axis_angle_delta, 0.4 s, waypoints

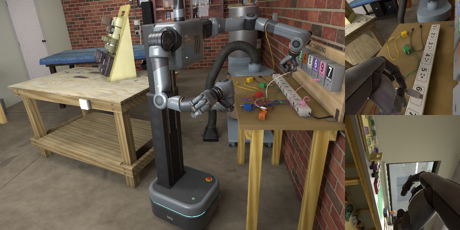R 385 -487 1055, -59 -65 -49, 45 -76 47, 16, tips 17 24 107, 26 69 109, 6 44 75, -13 40 67. L 588 390 1027, 27 19 -94, 91 -37 19, 0, tips 15 -39 107, 24 -49 109, 6 -45 63, -14 -43 56. Base. Camera 843 -1241 1438, -54 75 -39, 83 56 -8

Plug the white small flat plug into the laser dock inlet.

right position: 0.0 0.0 0.0; gripper: 1.6; thumb: 0.0 0.0 0.0; index: 0.0 0.0 0.0; middle: 0.0 0.0 0.0; ring: 0.0 0.0 0.0
left position: 0.2 0.2 0.0; rotation: -0.36 -0.55 0.76 0.4; thumb: 0.3 -0.4 -0.2; index: 0.0 0.6 -0.5; middle: 0.0 0.0 0.0; ring: 0.0 0.0 0.0
base: 0.0 0.0 0.0
